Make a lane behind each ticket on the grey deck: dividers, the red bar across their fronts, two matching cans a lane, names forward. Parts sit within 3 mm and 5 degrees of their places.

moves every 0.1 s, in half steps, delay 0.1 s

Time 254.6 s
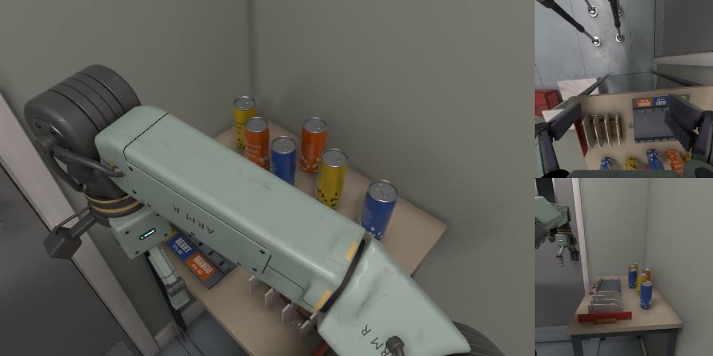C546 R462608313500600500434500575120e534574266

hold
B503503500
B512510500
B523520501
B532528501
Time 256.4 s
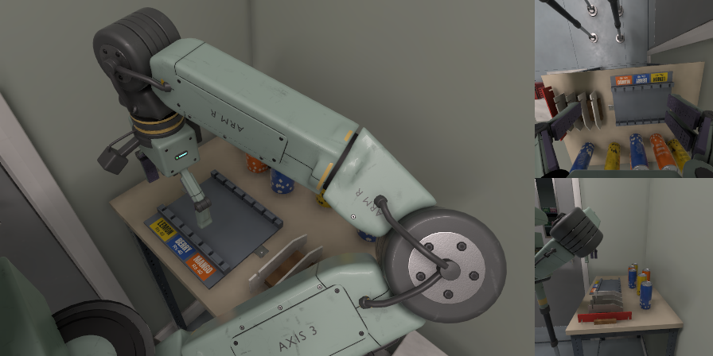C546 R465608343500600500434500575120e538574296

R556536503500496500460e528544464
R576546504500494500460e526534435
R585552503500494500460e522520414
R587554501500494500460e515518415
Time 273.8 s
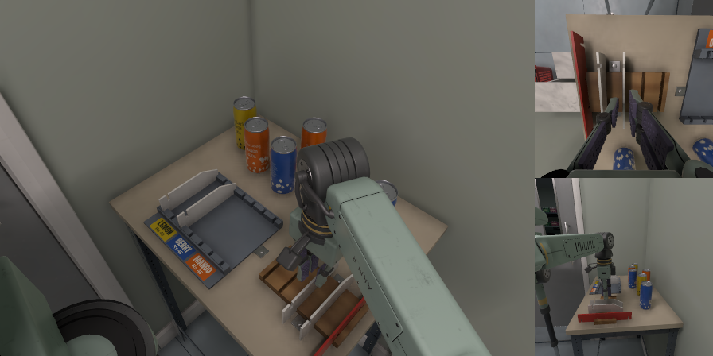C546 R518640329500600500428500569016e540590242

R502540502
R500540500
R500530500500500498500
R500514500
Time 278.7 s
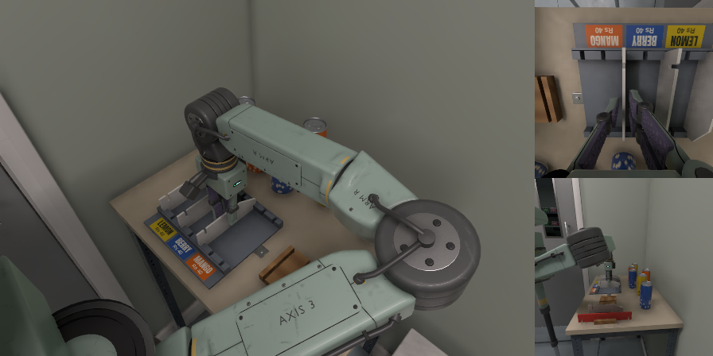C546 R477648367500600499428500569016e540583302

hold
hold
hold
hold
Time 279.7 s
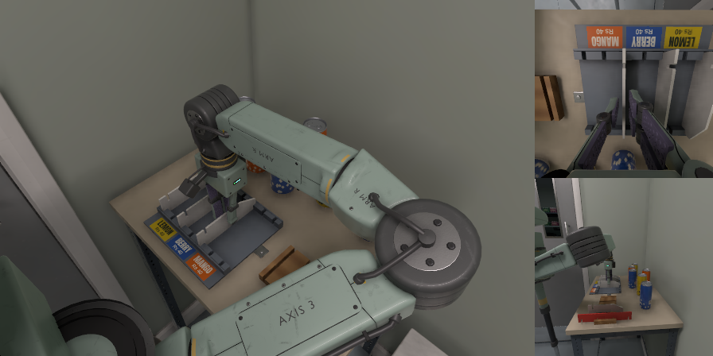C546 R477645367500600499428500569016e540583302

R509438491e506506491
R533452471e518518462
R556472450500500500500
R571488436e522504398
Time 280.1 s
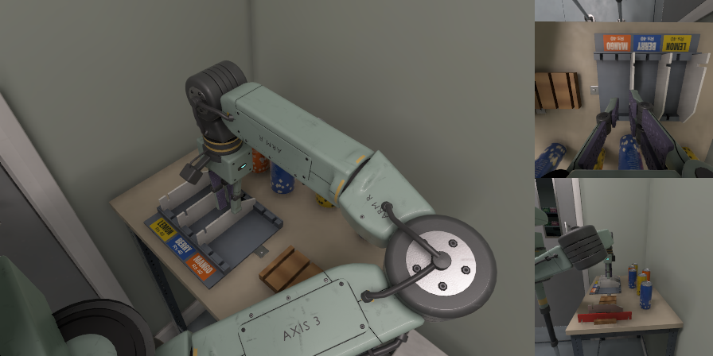C546 R482634362500600500428500569016e541583297

R574496431e517504389
R576500429e513516391
R578502429
R578502429500500498500
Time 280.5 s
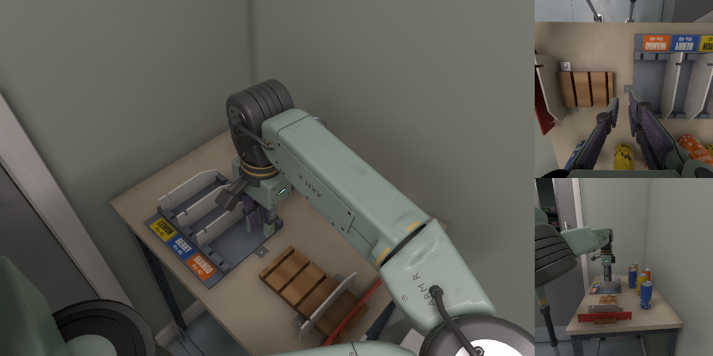C546 R498633347499600500427499569016e545585274

R578500429e489518391
R578502429e473494386
R574506431e466490393
R566514438e471510412
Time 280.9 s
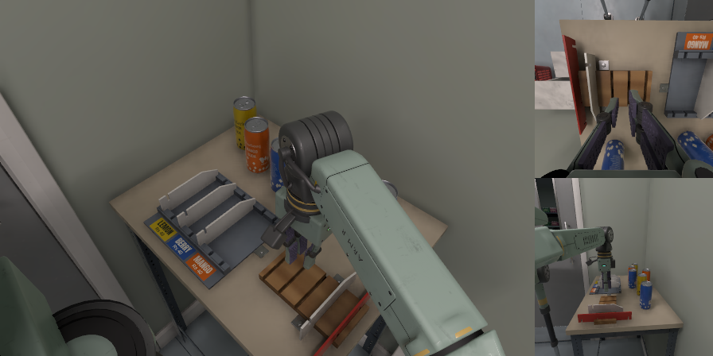C546 R515634332500600501427499569016e543589250

R557524448e478524432
R538528467e488526460
R514524486e497518483
R505516497e501508496
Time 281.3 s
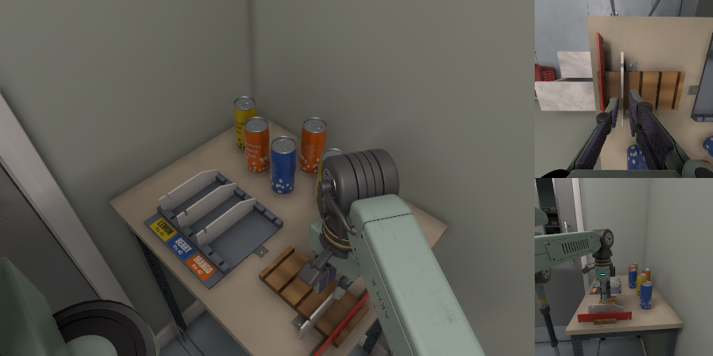C546 R525638322500600501427499569016e538593234

hold
hold
hold
R500520502
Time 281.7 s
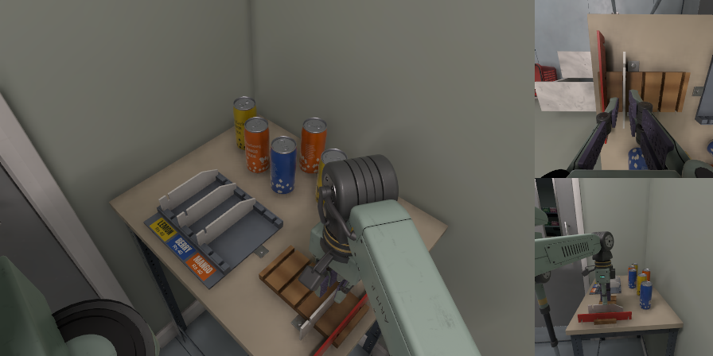C546 R525640322500600500427500569016e538594234

R500538502
R500540500
R500528500
R500514500
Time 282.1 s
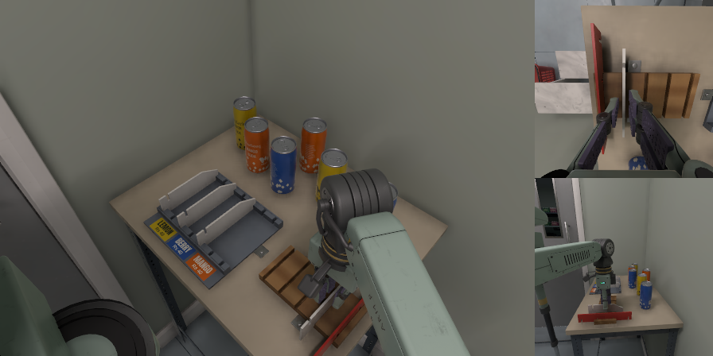C546 R526647322500600500427500569016e538597234

hold
hold
R500500500500500500484
hold
hold
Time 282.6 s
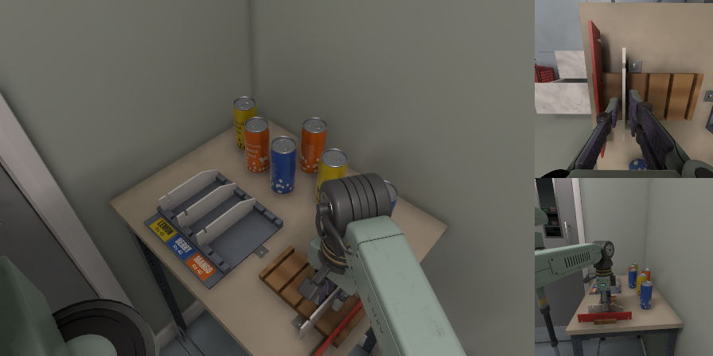C546 R526648322500600500427500569014e538598234

hold
hold
hold
hold
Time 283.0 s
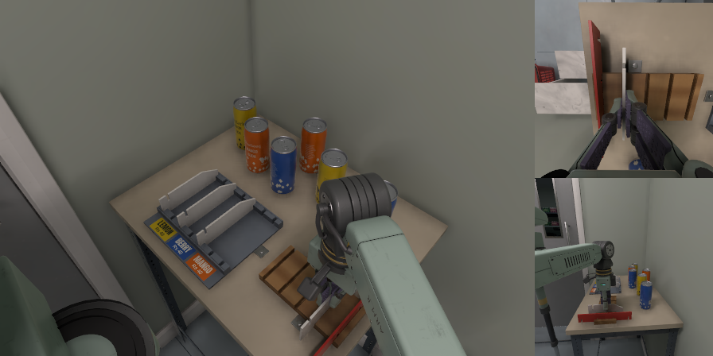C546 R526648323500600500427500569003e538598234

hold
R500490500
R500474500
R498458502
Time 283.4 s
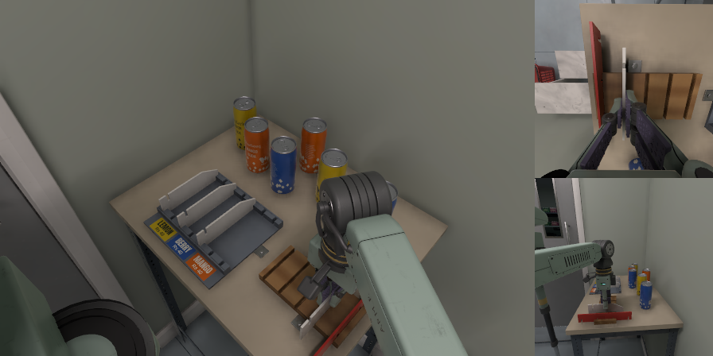C546 R526646322500600500427500569003e538598234

R495450505
R481456519
R455468540
R436482557
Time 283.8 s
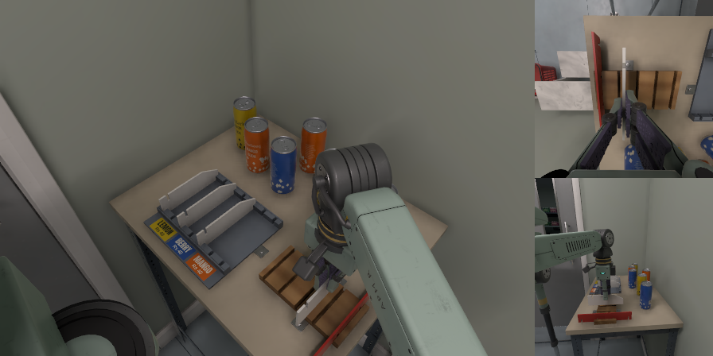C546 R522637325500600500428500569003e539593237

R427492565
R425498567e514462591
R422500569e509464597
R425502567e505470598
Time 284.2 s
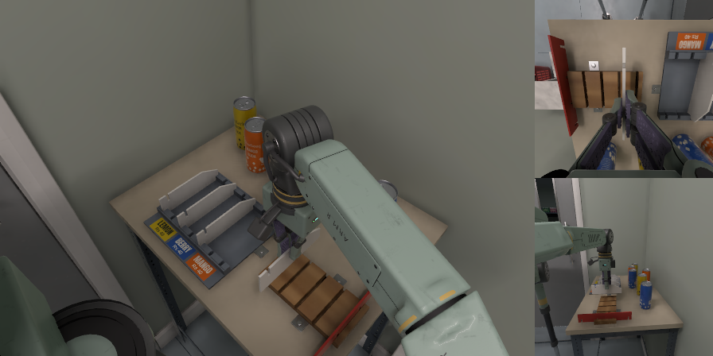C546 R507635340501600500427501569003e543584255

R427506567e499474599
R436516559e502498593
R448530549e509532584
R467534531e509536556
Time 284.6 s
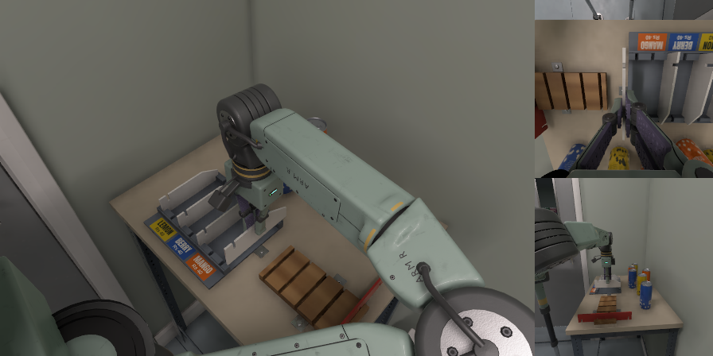C546 R492637353501600500427501569003e543579277

R486528514
R495518503
hold
hold
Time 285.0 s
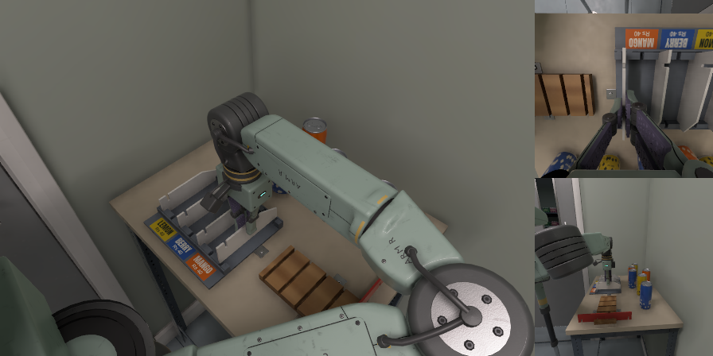C546 R488643356500600500427500569003e544584285

hold
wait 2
R500504500
R502508498500500502500
R502510498
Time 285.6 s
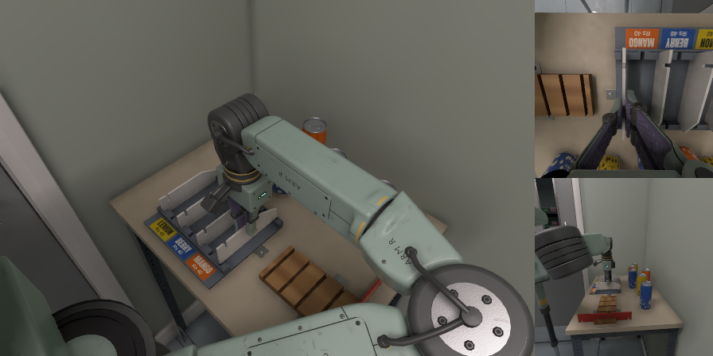C546 R489643356500600500427500569003e544585285

R500510500
R500510500
R500512500
R500512500
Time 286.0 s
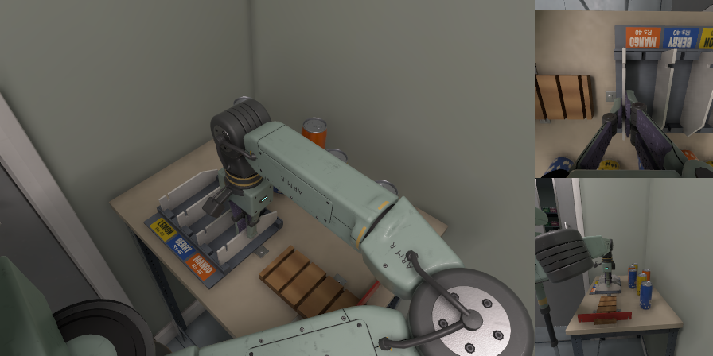C546 R489646356499600500428499569003e545586284

R500512500
R500510500500500500510
hold
hold
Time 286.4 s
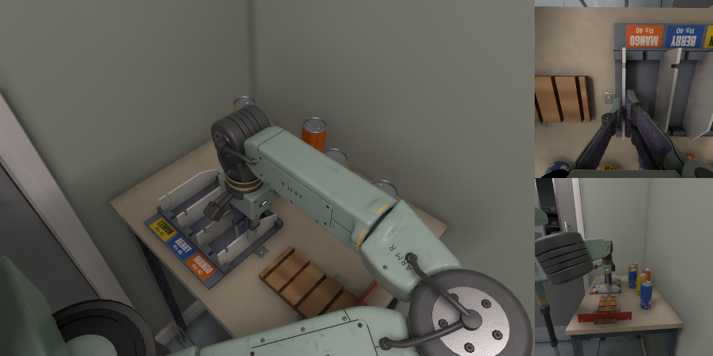C546 R489648356499600500428499569008e545587285

hold
hold
hold
hold
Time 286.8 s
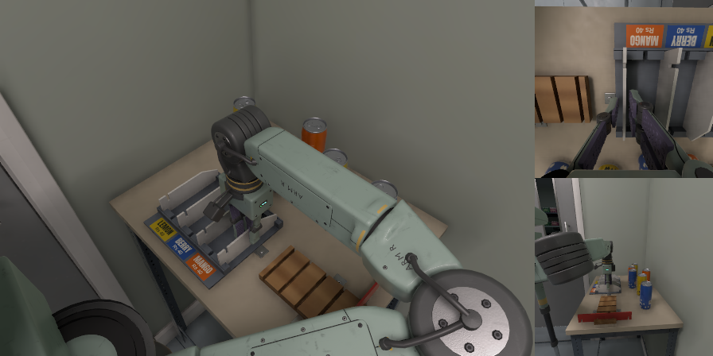C546 R489648356499600500427499569016e545587285

hold
R500478500
R500456500
R505442495
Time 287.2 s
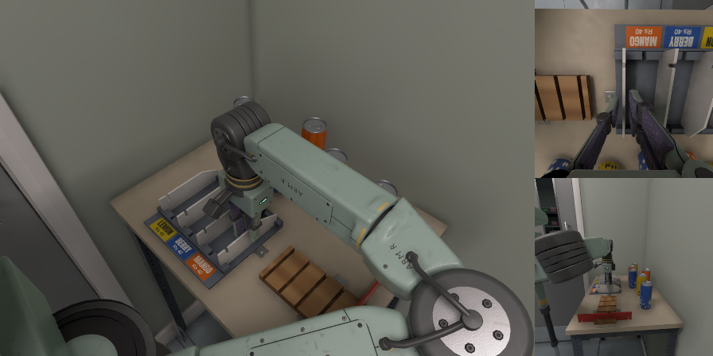C546 R489645356499600500428499569016e545587284

R516440486
R542456464
R566478440
R581492426498500500500
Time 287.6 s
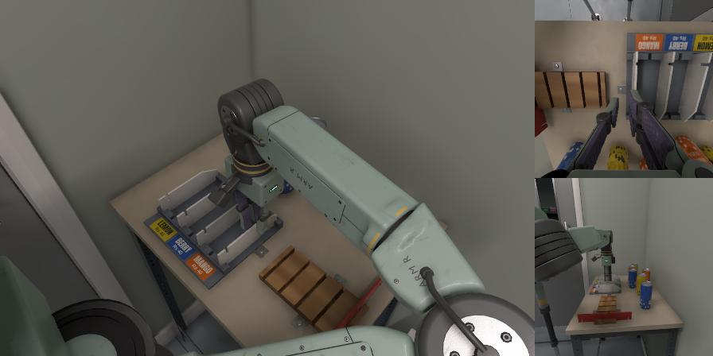C546 R495634350500600501427499569016e544583278

R583498424
R585500424e487526387
R583502424e470498384
R585504422498500498500e461494387
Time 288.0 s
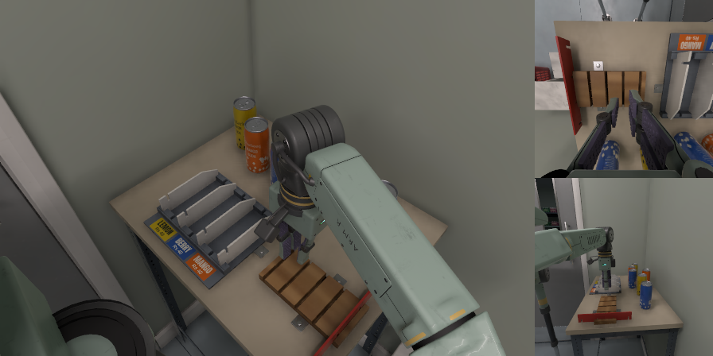C546 R513633334499600500427499569016e544590253

R581508426e453486400
R573526435e459500415
R561540447
R538542467
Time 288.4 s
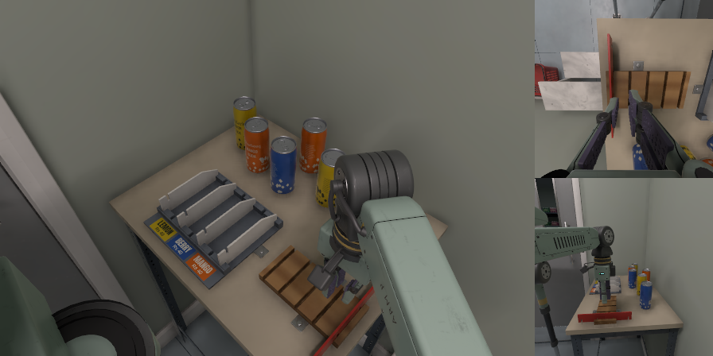C546 R530637319500600500427500569016e535589231

R514532486
R502518498
hold
hold
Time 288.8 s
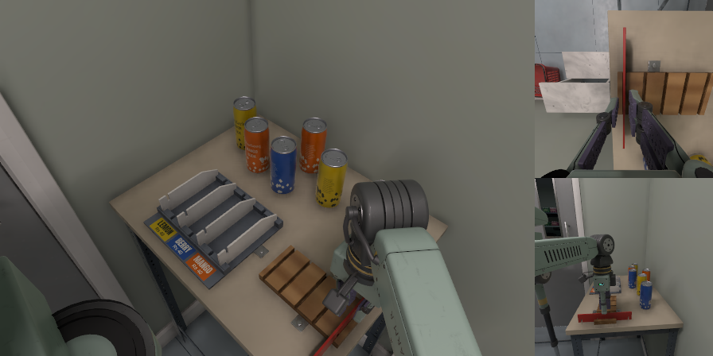C546 R533643316500600500427500569016e533594226

hold
R500518500
R500534500
R500534500
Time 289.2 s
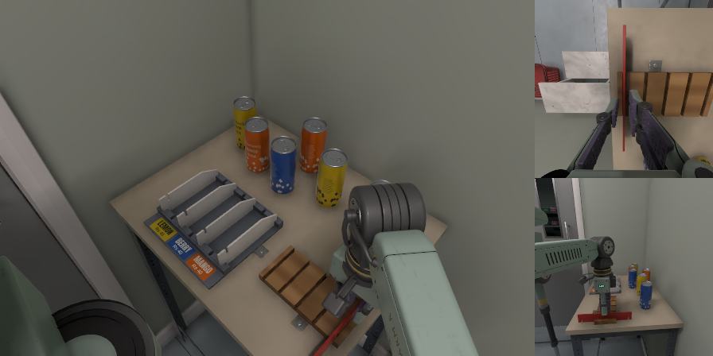C546 R533645316500600500427501569016e533594226

R500526500502500500484
R500514500
hold
hold
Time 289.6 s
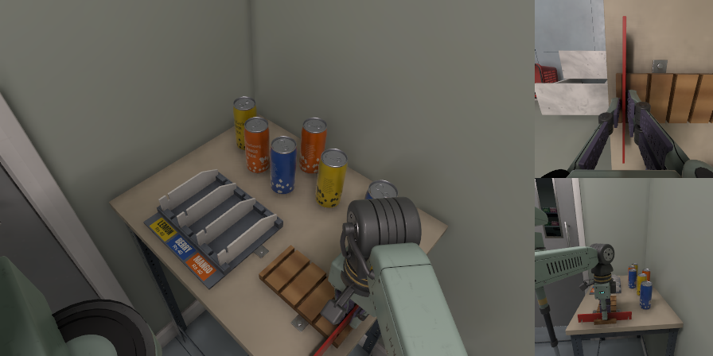C546 R533650316500600500427500569008e534598225

hold
hold
R500496500
R500478500
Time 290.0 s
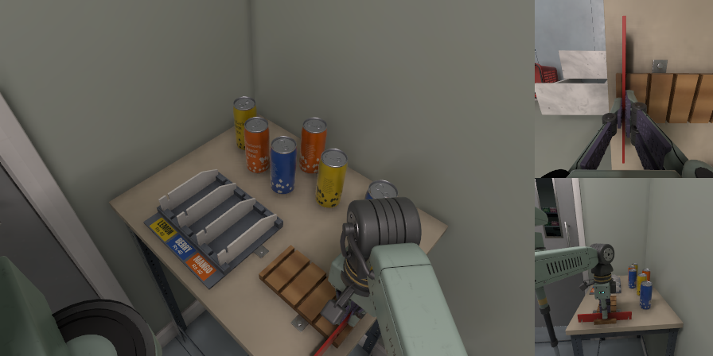C546 R533650316500600500427500569003e534598225

R498456502500502500500
R491434507500506500500
R477424515498514500500
R448442534498532500500
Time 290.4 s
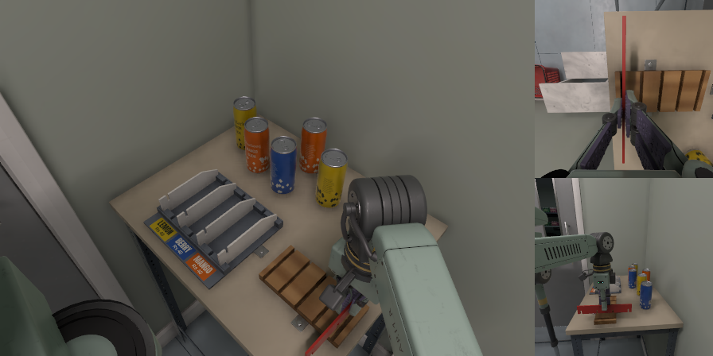C546 R532639317500600501430500571003e533593226

R421468550500550500500e504428553
R408488558500558500500e513444569
R403496562502560502500e523466583
R403500562502560502500e533490598
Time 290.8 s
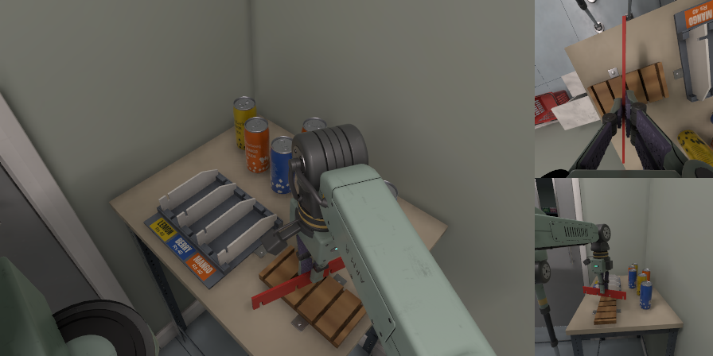C546 R515632327501600499460501592003e535579238

R401502563502562502500e537506613
R403502562502562502500e530510620
R403502564500562502500e516498628
R403500562500562500500e508500633
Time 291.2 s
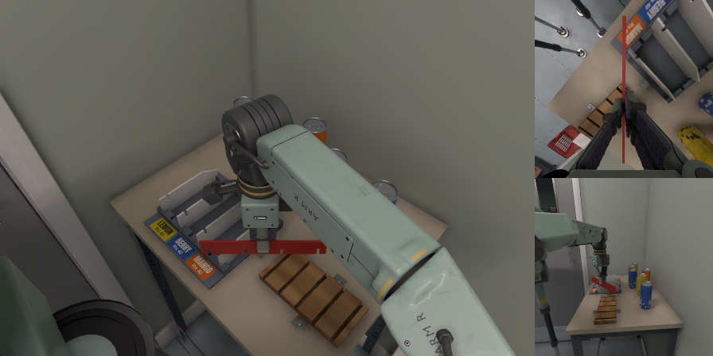C546 R494632341501600500505500600003e542578262

R403500562502562500500e498512639
R405502562502560500500e487508634
R412502559502556502500e473504621
R422506548502550502500e472508601
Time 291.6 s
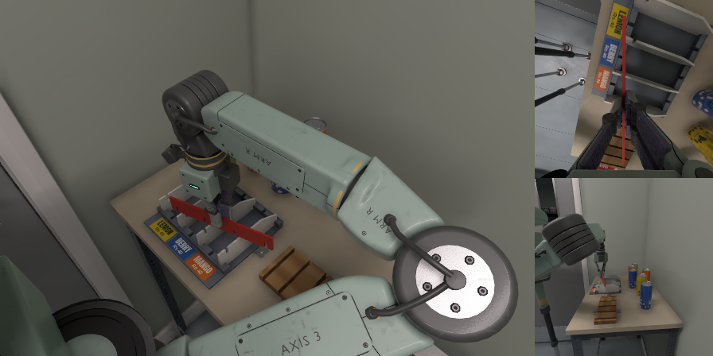C546 R473632354501600499548500588003e541578291

R440512537502540500500e477520581
R464518525502524500500e488520551
R482520513500512502500
R493512505
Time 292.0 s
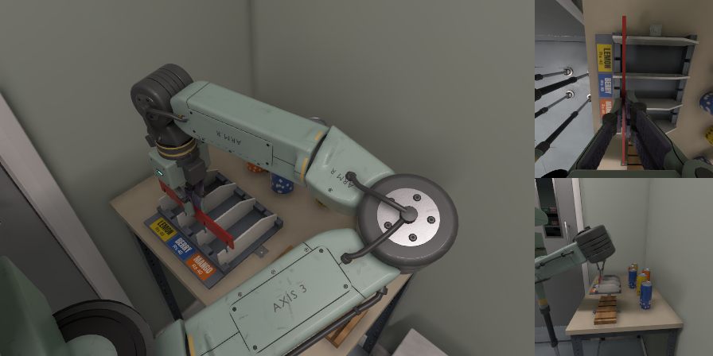C546 R462635362500600499568500573003e536581310

hold
hold
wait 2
R500502500502502498500
R500506500
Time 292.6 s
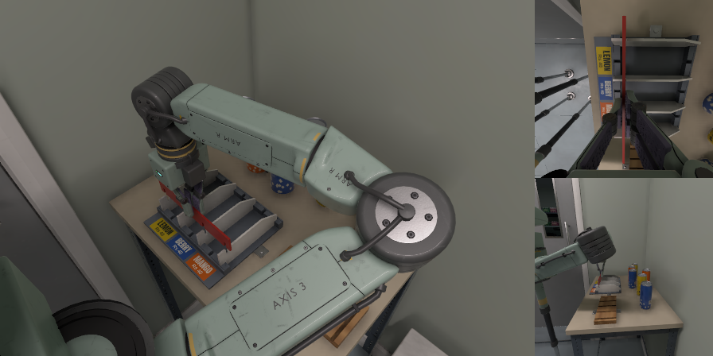C546 R461636362500600499569501573003e535581311

R500510500
R500512500
R500512500
R500512500
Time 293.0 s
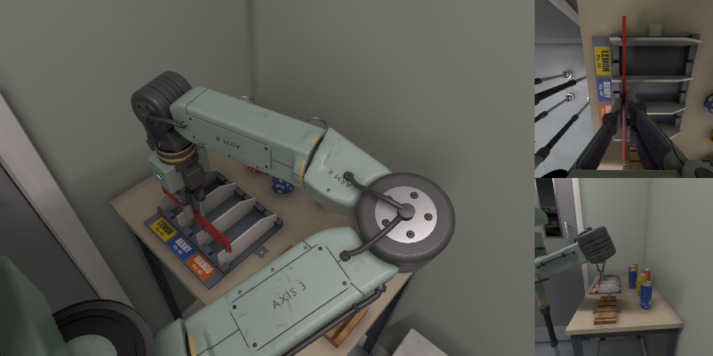C546 R461639362501600500569499572003e536582311

R500512500
R500510500
R500510500
R500510500
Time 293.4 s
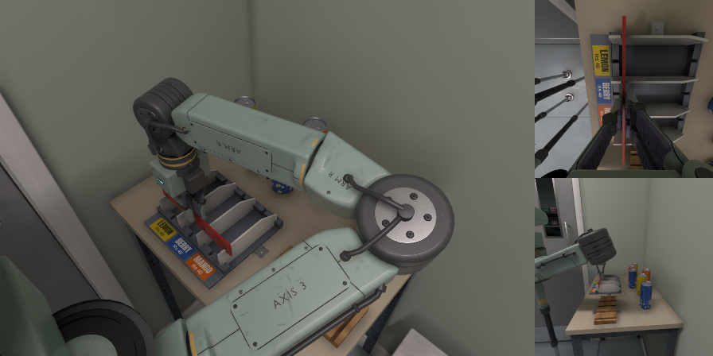C546 R461641362501600500569499572003e536583311

R500512500
R500512500
R500512500
R500510500
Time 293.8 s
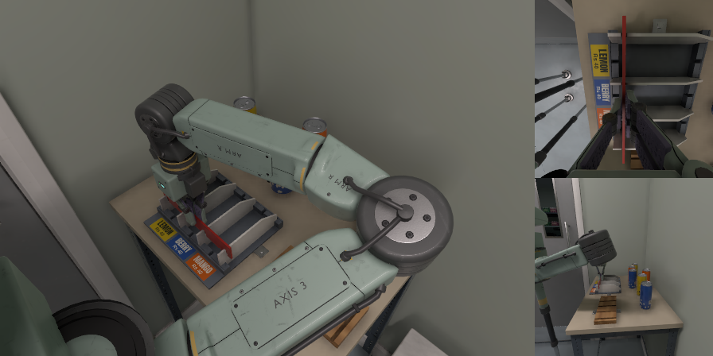C546 R461643362501600500569499572003e536584311

R500510500
R500510500500500500510
R500506500
hold
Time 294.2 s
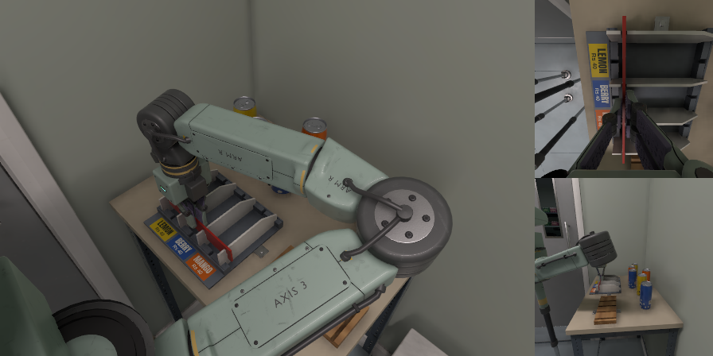C546 R461646362501600500569499572006e536585312

hold
hold
hold
R500484500
R502462500
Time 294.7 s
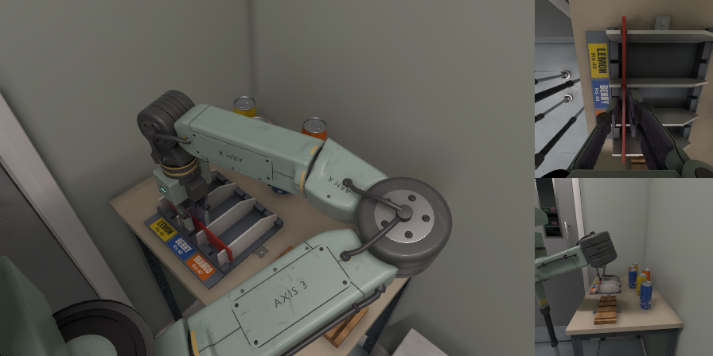C546 R461646362501600500569499572016e536585312

R504432503500502500500
R507410507500506500500
R518404515500516500500
R532412525500528500500
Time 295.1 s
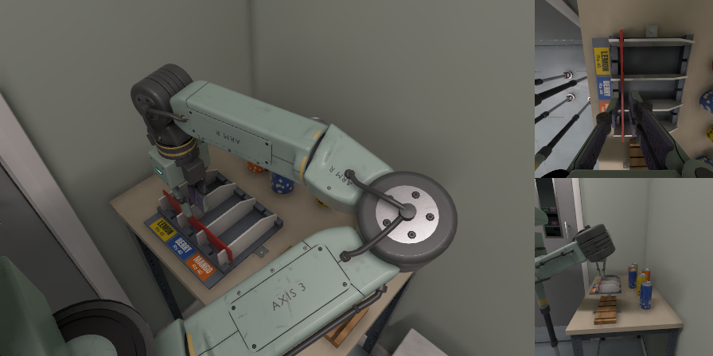C546 R462632363500600500571499571016e535579310

R552434541500546502500
R569456553500560500540e496482485
R579478563500568500540e504510503
R579494563500568500540e505514509
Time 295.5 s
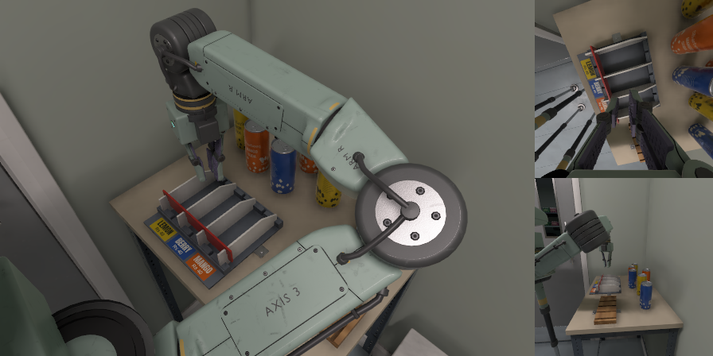C546 R473617371500600501589500545016e533572305

R581502563500570500540e499502506
R583502564500572498540
R579502563500568498540
R574504560500564498500
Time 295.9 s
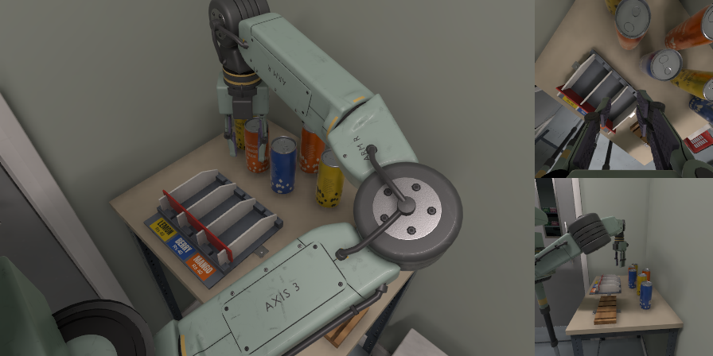C546 R490617384499600500600501494045e533573307

R563508550502556498500
R551512538502544498500
R532516525502528498500
R516518515500516498500
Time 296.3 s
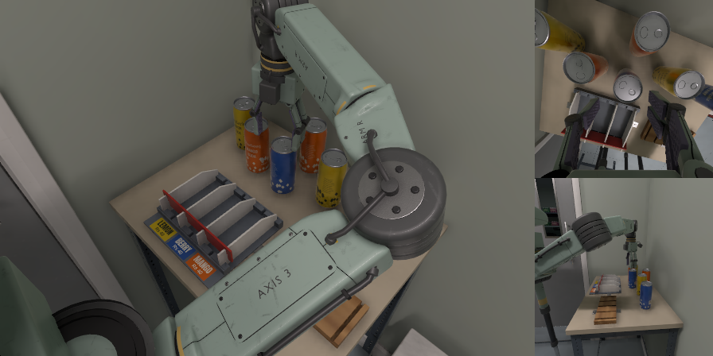C546 R504618395499600500589500455076e531573310

R505510505
R502504500
hold
hold
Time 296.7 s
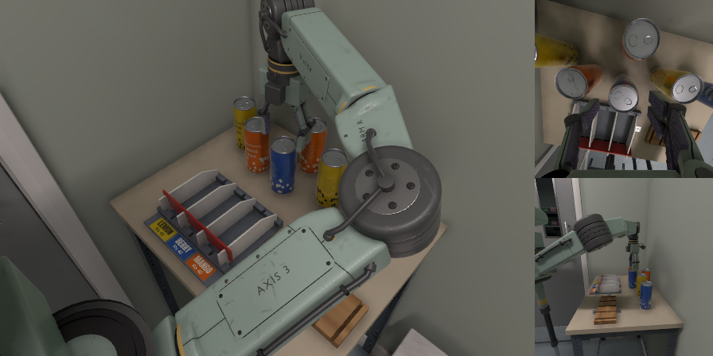C546 R506620397500600500586500448076e531573311

R500516502
R500530502
R500542500
R500544500
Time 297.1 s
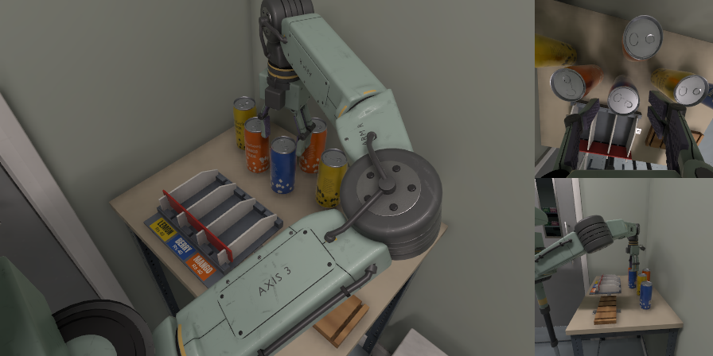C546 R506623397500600500586500449076e532575311

R500534500
R500522500502500500474
hold
R500502500
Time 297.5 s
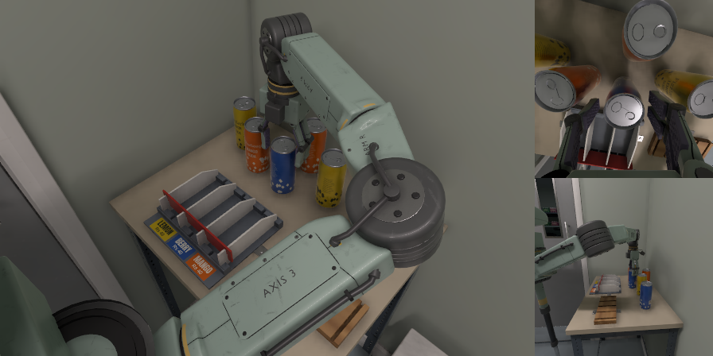C546 R506631397500600500586500449075e534578311

hold
hold
hold
R500496500
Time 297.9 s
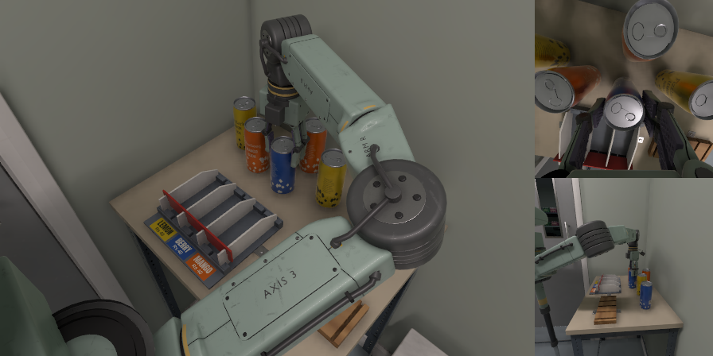C546 R506631397500600501586500449057e534578311

R500478500
R500456500500498502490
R496442497500492500500
R492446497500482500500
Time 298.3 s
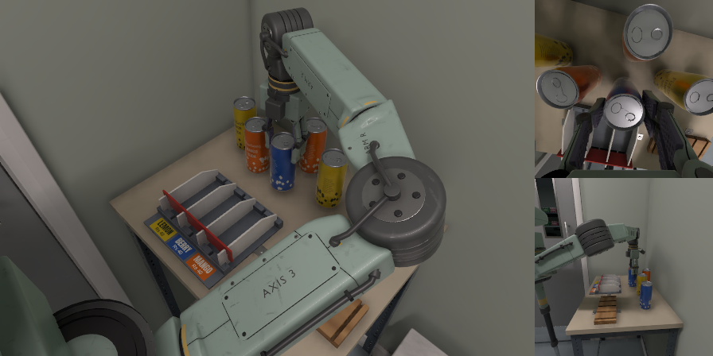C546 R506627397500600501586501449057e533576311

R485466494500460500500
R479488491500438500500
R472498487500424500500
R470500487500418500500
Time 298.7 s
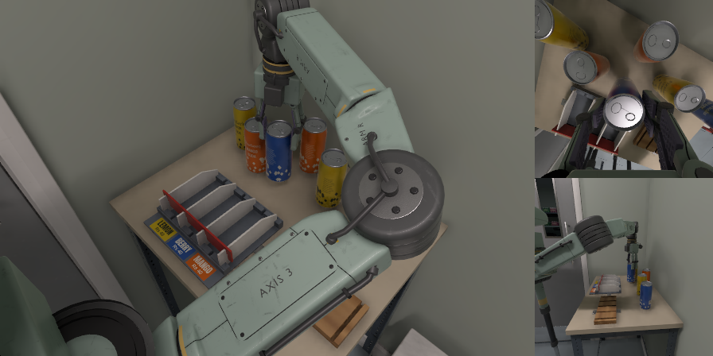C546 R503620396500600500597500476057e532575311

R468498485500414500500
R470498485500416500500
R470498485500416500500
R470498487498416500500
